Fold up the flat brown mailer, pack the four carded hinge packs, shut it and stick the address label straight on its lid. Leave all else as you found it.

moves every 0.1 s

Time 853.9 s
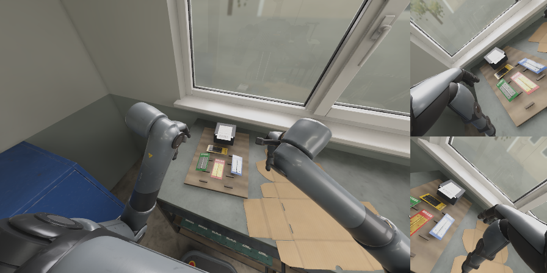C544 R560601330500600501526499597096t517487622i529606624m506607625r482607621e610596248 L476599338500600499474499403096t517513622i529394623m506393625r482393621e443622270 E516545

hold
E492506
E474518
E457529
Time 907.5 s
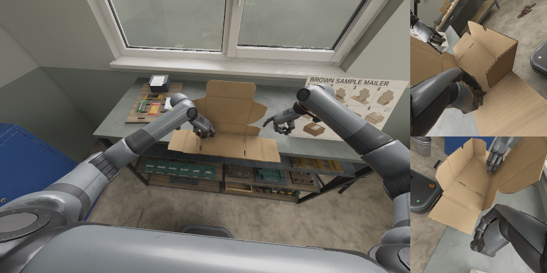C552 R594628359529595492410530530000t517527624i523536607m506532596r480628610e616573272 L494639360486597517402484511021t518453620i525439622m506392623r483408621e421596292 E505552

Ri500498496m500500495r499511491e493516500
R500501501i500498496m500500496r499509493
Ri500498496m500500496r499506494
Ri500498496m500500496r499505496
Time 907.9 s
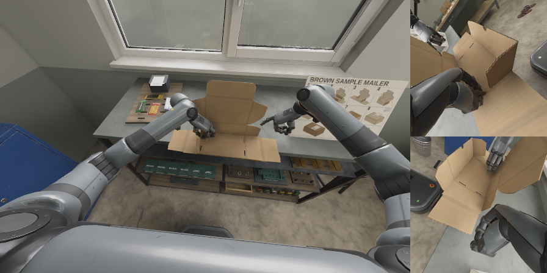C552 R594628359529595492410530530000t516527624i523535604m506532591r479640601e615577271 L494639360486597517402484511021t518453620i525439622m506392623r483408621e421596292 E505552

Ri500498495m500500496r500504496
Rm500501496
R496504499i500498495m500501496
R483514492i500498495m500501496 L494517496497502505500
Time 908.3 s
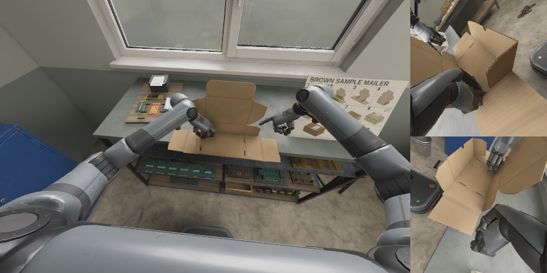C552 R593629358529595492410530530000t516527624i523533599m506533585r478644597e615577271 L494639360486598517402484511021t518453620i525439622m506392623r483408621e421596292 E505552

R473521483499502499500i500498495m500501497 L494516496496502503500
R474516475499503499500i500498495 L494515496496501502500
R480508470500505500500i500498495 L494514496497501502500
R482502468500508501500i500498495 L495513496497502503500
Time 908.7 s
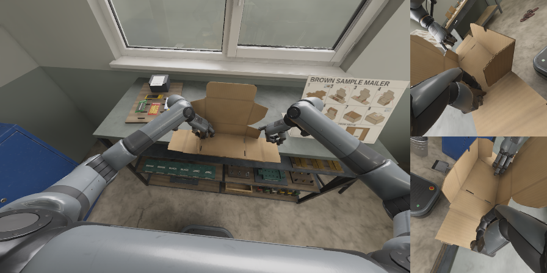C552 R583635346529595490412531536000t516527624i523533596m506534583r478644597e618581263 L494640360492598516401490512021t518453619i525439622m506391623r483408621e420597290 E505552

R479500469500510500500i500498495
R472499474499510500500i500498495
R466500481499510500500i500498495
R462502491499511500500i500499495
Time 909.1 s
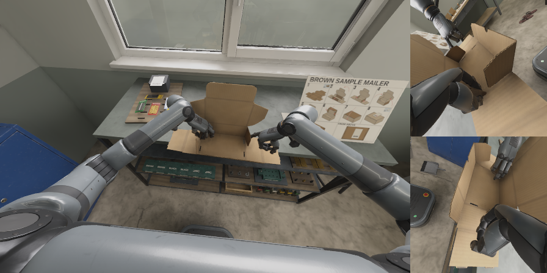C552 R571634336527595485419531550000t516527624i523533592m506534583r478643598e620582255 L494640360492599515401490513021t518453619i525438622m506392624r483408621e419597290 E505552

R462504500500510501500i500499495r500502498
R467505510500507501500i500499495
R476505514500504500500i500499495r500503496
R487503511i500499495r500504495
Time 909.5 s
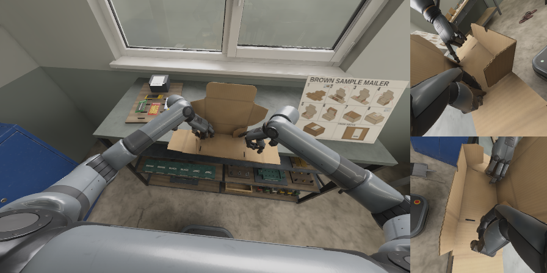C552 R558636339525595482424531558000t516527623i523532587m506534583r478644597e615588260 L494640360492599515401490513021t518452619i525439622m506392624r483408621e420597290 E505552

R500501502500499500500i500500496
R518498491500496500500i500500497
R533496488500493500500r500501500
R541496497500490500500r500497503
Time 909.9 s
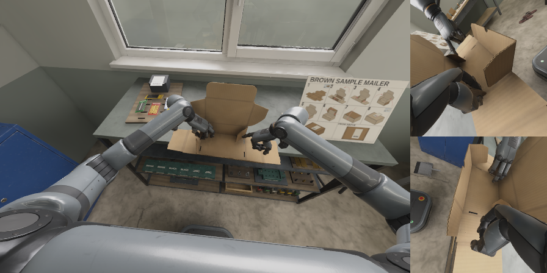C552 R567635336527595485420531552000t517528623i523533584m506534583r478648593e618585256 L494640360492599515401490513021t518452619i525438622m506392624r483408621e420597291 E505552

R544497505499488500500r500496505
R546496506499488500500r500500499
R545494499499489500500
R540493483500489500500r500504495
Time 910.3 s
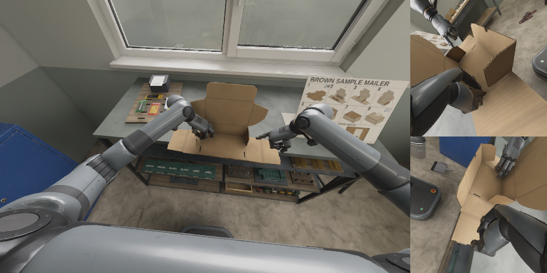C552 R587632336529595489412531537000t517528623i523533584m506534583r478644598e623578252 L494640360492599515401490513021t518452619i525439622m506392624r483408621e420597290 E505552

R530493467500490500500r500504495
R515496453499490500500r500504495
R503499453499491500500
R498501472r500501498
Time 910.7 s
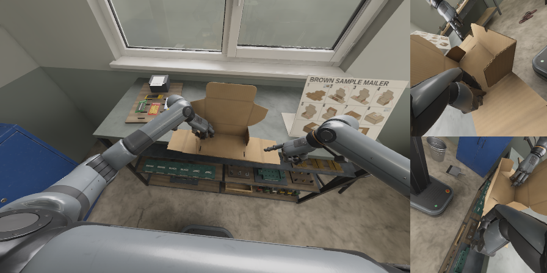C552 R592631318530595494408531525000t517528623i523533584m506534583r478647594e629567237 L494640360492599515401490513021t518452619i525438622m506392624r483408621e420597291 E505552

Rr500499500
R500501501r500498502
R500501502499500500500r500498503
R499501494499499500500
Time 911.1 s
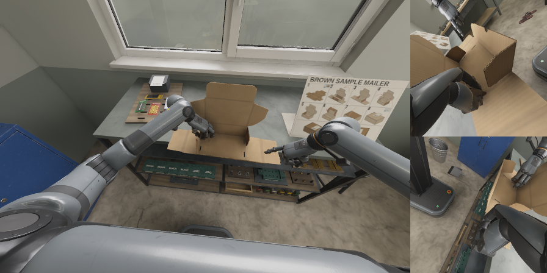C552 R592631317530595493408531524000t517528623i523533584m506534583r478645596e629566235 L494640360492599515401490513021t518452619i525438622m506392624r483408621e420597290 E505552

R495503473500495500500e502488479
R490505459500491500500
R483509467499492500500r500500499
R478512487499495500500r500500499
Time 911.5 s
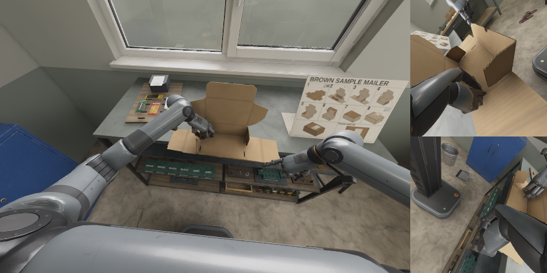C552 R588632305531595496406531515000t517528623i523533584m506534583r478644597e630560227 L494639360492599515401490513021t518452619i525438622m506392624r483408621e420597291 E505552

R477514507r500500499
R479509520
R488499527r500500501
R494490530r500499501
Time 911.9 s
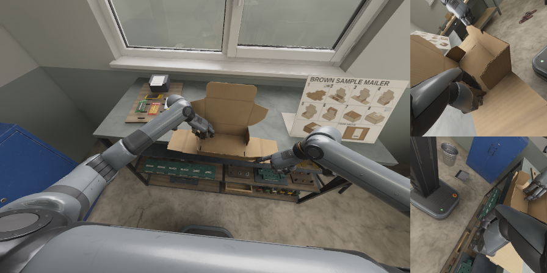C552 R580635311531595496406531513000t517528623i523533584m506534583r478645597e629569234 L494639360492599515401490513021t518452619i525438622m506392624r483408621e419597291 E505552

R489487529r500499502
R481490526
R473496520r500503497
R468501512r499505494
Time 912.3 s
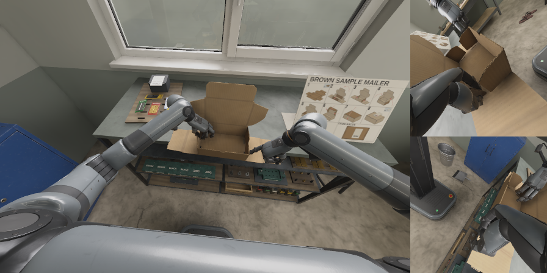C552 R573632320531595496406531513000t517528623i523533584m506534583r479641601e625575245 L494639360492599515401490513021t518452619i525438622m506392624r483408621e419597291 E505552

R469506502r500504495
R475508496r500504495
Rr500504495
R503501500r500503495
